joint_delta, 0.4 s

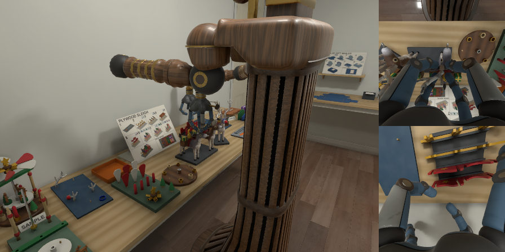R joints 58 78 -97 75 80 -80 -26, 745 -504 123, 0 0 -100, 71 71 0, 40, tips 0 -30 163, 146 0 158, 0 29 163, -144 0 159. L joints 10 94 -103 134 83 -78 79, 340 -84 231, 0 0 -100, -71 71 0, 30, tips 0 25 179, 25 0 179, 0 -25 179, -25 0 179. Torso joints 388. Base. Camera -370 929 711, 58 -74 -35, -79 -61 -2

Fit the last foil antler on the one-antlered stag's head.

R500500500500500500500499t500500500i500500500m500500500r498500498 L508521545507546482494501t500500500i500500500m500500500r500500500 B500500500
